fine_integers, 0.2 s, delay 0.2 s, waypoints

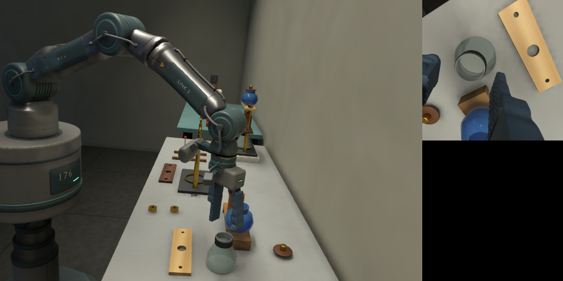R 725 -115 132, -1 0 -100, -89 46 1, 60. Base. Camera 886 -836 557, -25 92 -29, 95 29 10
72524,-11504,13189,16226,-26831,-61,6000,0,0,0

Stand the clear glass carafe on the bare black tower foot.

72735,-11304,12240,16284,-26877,-87,6000,-61,25,0
